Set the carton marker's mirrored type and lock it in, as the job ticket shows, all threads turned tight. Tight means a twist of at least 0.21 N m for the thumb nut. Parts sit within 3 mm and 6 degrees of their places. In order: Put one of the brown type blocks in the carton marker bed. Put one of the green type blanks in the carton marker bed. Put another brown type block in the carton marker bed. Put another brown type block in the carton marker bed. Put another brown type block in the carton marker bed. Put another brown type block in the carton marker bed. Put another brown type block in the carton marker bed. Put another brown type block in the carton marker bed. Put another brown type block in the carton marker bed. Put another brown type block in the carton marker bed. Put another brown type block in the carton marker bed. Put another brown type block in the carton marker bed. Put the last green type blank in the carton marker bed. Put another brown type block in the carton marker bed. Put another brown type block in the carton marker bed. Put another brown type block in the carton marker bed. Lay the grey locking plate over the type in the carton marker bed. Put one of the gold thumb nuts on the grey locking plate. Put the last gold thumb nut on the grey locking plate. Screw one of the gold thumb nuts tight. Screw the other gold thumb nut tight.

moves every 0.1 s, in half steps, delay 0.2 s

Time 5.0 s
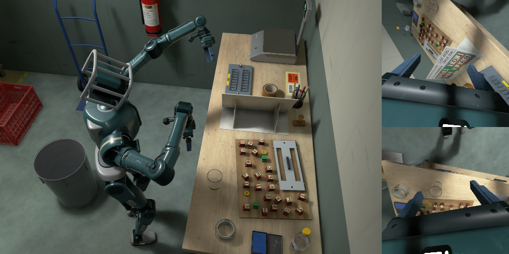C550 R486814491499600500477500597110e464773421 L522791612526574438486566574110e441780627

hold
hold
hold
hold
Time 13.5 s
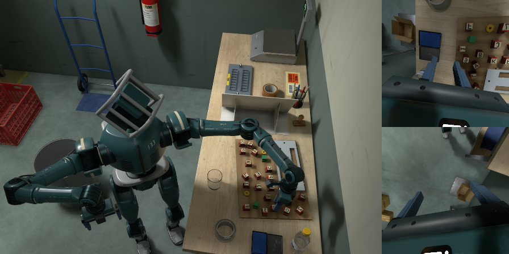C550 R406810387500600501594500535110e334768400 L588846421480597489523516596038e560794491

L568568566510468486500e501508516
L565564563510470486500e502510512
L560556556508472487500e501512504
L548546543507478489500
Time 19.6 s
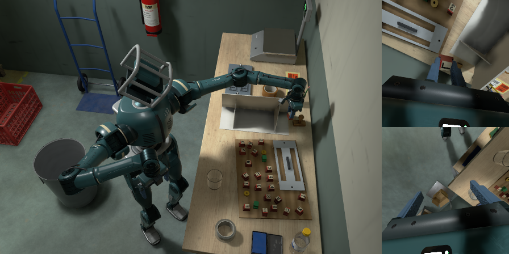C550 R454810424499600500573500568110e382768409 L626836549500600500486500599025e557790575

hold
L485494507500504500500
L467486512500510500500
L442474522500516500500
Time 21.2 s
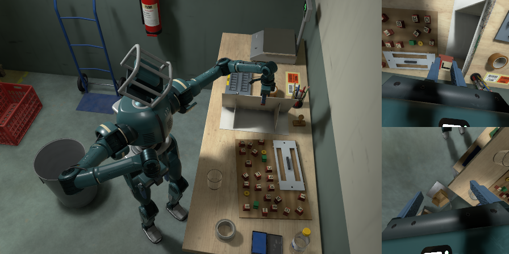C550 R454810424499600500573500568110e382767409 L590821563500600499522501598025e539799608

L477490510500506500500e485492513
L477490508500508500500e485494513
L460486523500514500500e468488528
L433476541500522500500e440480548
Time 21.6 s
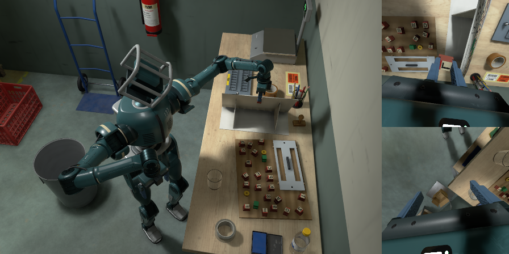C550 R454810424499600501573500568110e382767409 L585819566500600500527500596025e536797612

L415472558500530500500e413464560
L415476568500534502500e395456560
L426484579500534502500e384446551
L439492588500536502500e375444541
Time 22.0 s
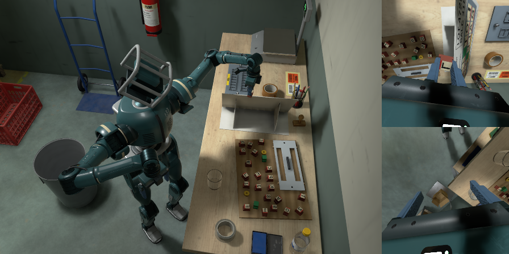C550 R454810424499600501573500568110e382767409 L571815575501600501543499590025e525792621

L454506599500536502500e378446527
L470518604500536500500e400472517
L488534603500536500500
L502548600502538500500
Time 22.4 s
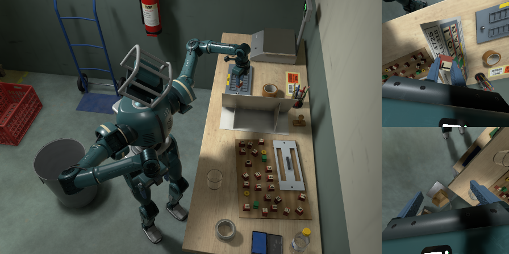C550 R454810424499600501573500568110e382767409 L559814593500600500564500577025e500781629

L513558593502540500500
L519564588502540500500
L524570582502538500500
L528574576502536500500
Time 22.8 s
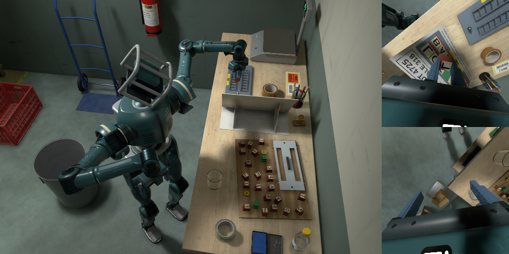C550 R454810424500600501573500568110e382767409 L559825614500600499583500556025e489784632

L535578573502538500500
L537578571500538498500
L537578567500536498500
L539580565502534498500
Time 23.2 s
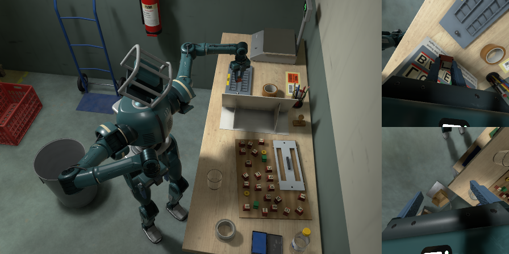C550 R454810424500600501573500568110e382767409 L565840630499600500595501532025e490790632

L541582565502536500500
L541582565502536500500
L540578561502534498500
L538572559502532498500
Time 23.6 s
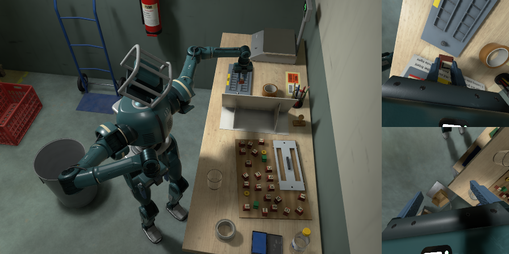C550 R454810424500600501573500568110e382767409 L571855643499600500599501511025e498795632

L533558547500528500500
L526542534500520500500
L517524517502512498500
L508512507502504498500
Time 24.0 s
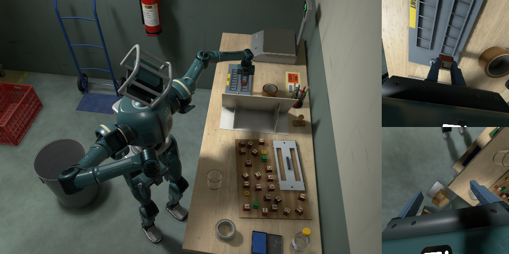C550 R454810424500600500573500568110e382767409 L579871656499600499599501486025e509802628

L502506500
hold
hold
hold
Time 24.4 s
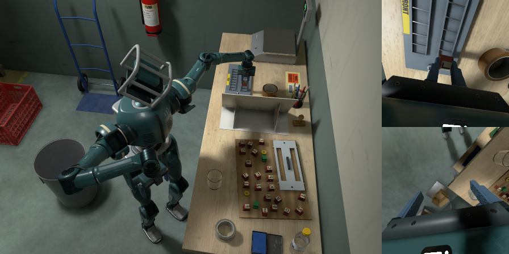C550 R454810424500600500573500568110e382767409 L580874657500600501599500483025e513804627

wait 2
L498514498
L496530498498500500500
L496540498
L498542498
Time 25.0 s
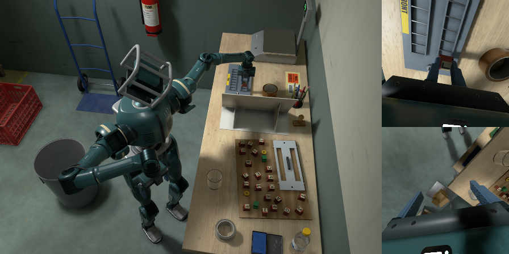C550 R454810424500600500573500568110e382767409 L580876657500600500599500483025e513804627

L500534500
L500524500
L500512500
hold
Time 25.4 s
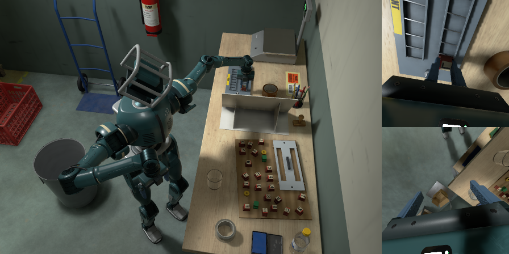C550 R454810424500600500573500568110e382767409 L579883657500600500599500483025e514807626

hold
L500500500500500500511
hold
hold
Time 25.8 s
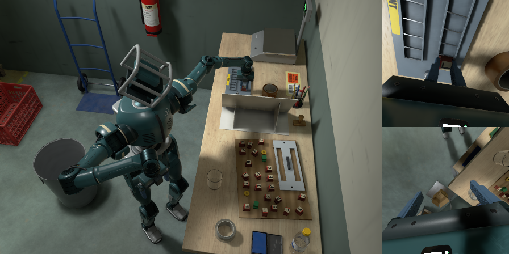C550 R454810424500600500573500568110e382767409 L579885657500600500599500483025e515808626

hold
L500498500
L500482500
L500462500
L500436494500498500500
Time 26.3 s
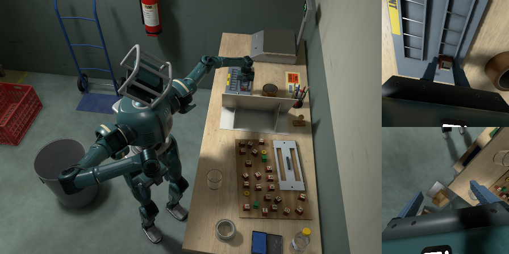C550 R454810424499600500573500568110e382767409 L579884657500600500599500483036e515808626

L501416482500496500503
L503408458500492500500
L503410438500486500500
L504414424500484500500e479472508
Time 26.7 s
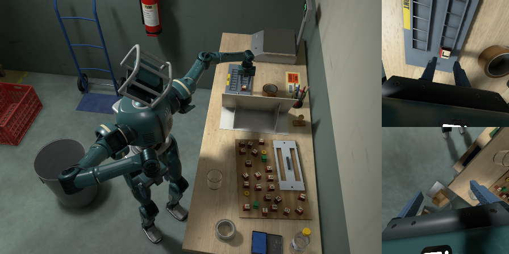C550 R454810424499600500573500568110e382767409 L580872655500600500599500485039e511803628

L506418420500484502500e486480503
L506420418500482502500
L506422416500482500500
L504422418498484500500
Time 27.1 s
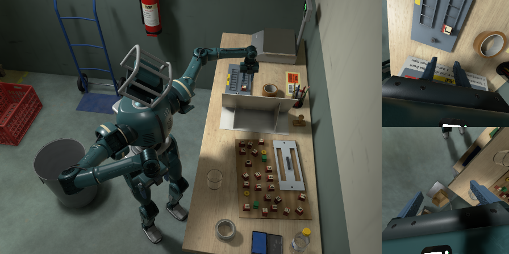C550 R454810424499600500573500568110e382767409 L581852639500600500600500497039e507796629

L504422416498484500500
L507426412498482500500
L507432408500480502500e527470486
L505440404500480502500e523456484
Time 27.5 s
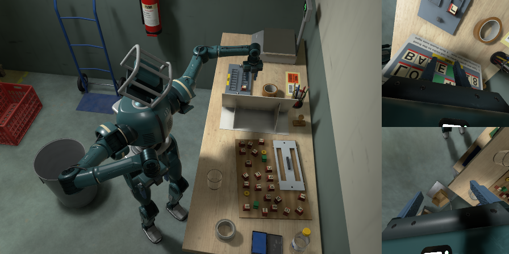C550 R454810424499600500573500568110e382767409 L582835621501600500600499509039e508792629

L504450398498478500500e528452480
L502460394498478500500e532466478
L502470392498478500500e538474475
L502478388498476500500e544482471
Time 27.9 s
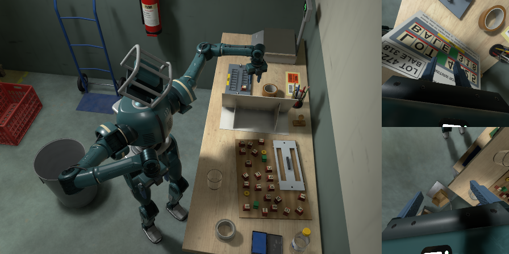C550 R454810424499600500573500568110e382767409 L583823601500600500597500524039e513785626

L503486386498474500500e556510470
L503494386500476500500
L503502386500476500500
L500512388498476502500
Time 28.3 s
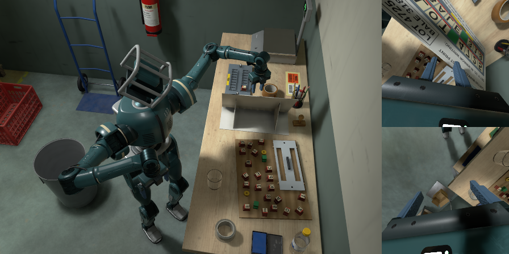C550 R454810424500600500573500568110e382767409 L584819581500600500592500538039e522782620

L500514392498476500500
L500514414500480500500
L499514436500484500500
L500514450498488500500
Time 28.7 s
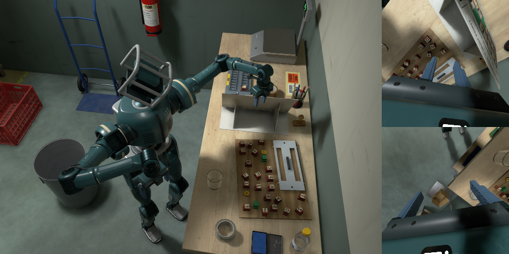C550 R454810424499600500573500568110e382767409 L584821555500600500584500555039e538793610

Re502500500 L499512454498490500500e524518468
L499516438500488500500e531514460
L500522414500482500500e536518443
L500532396500478500500e542524423
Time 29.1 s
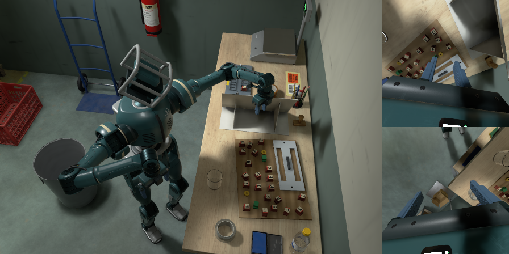C550 R454810424499600500573500568110e382767409 L584824545500600500579500561039e546801601

L498536390500476500500e538518421
L494538389500476500500e532506424
L494536393498476500500e526506426
L494538391498478500500e522508421
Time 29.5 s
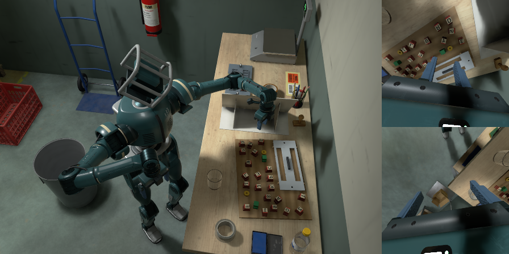C550 R454810424499600500573500568110e382767409 L584830522500600501568500574039e554805586

L494540393500476500500
L494542395500476500500
L492544395498476500500
L490546397498476500500
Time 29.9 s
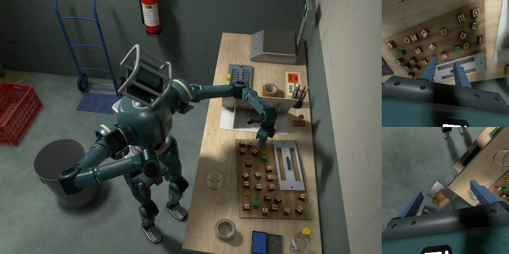C550 R454810424499600500573500568110e382767409 L582838500500600501554500584039e558806569

L488548399500476498500
L486552399500476498500
L483556402498476500500
L479560404498476500500
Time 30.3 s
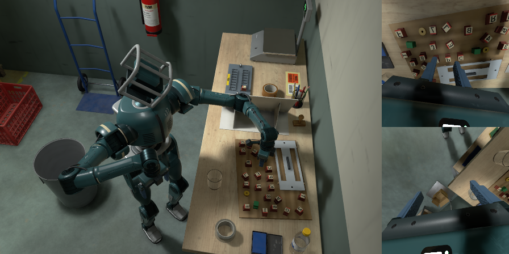C550 R454810424499600500573500568110e382767409 L580848478500600501538499592039e559811550

L479562408498476500500
L479562408500476500500
L480560414500476500500
L481550426498480500500
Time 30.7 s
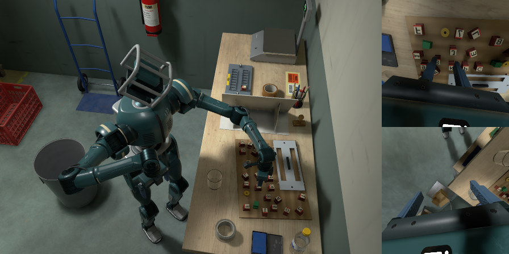C550 R454810424499600500573500568110e382767409 L576861458500600500521500598039e554815531

L486538447498486498500
L494524467498492498500
L499514486500496500500
L500506498
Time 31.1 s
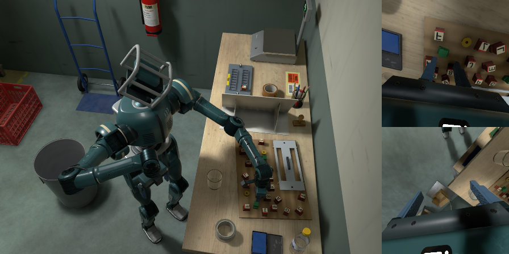C550 R454810424499600500573500568110e382767409 L573870445500600500509500600039e546817515

hold
hold
hold
L502510500500506500500
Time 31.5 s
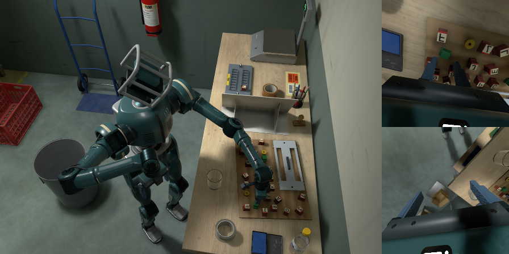C550 R454810424499600500573500568110e382767409 L573872444500600500507500600039e544818513

L502522500500510500500
L502536500500516500500
L502544500500522500500
L502548500500520500500
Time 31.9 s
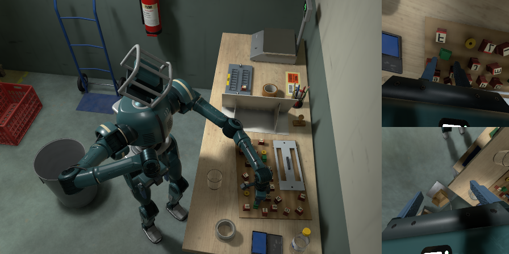C550 R454810424500600500573500568110e382767409 L573875444500600500512500599039e544818513

L502544500498512500500e494512496
L502536500e496508498
L502526500500502500500
hold
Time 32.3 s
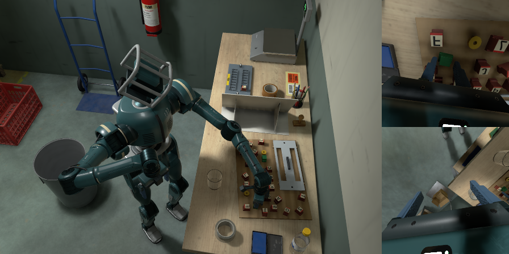C550 R454810424500600500573500568110e382767409 L573883444500600500523500597039e542821511

L498504498
hold
L500500500500500500461
hold
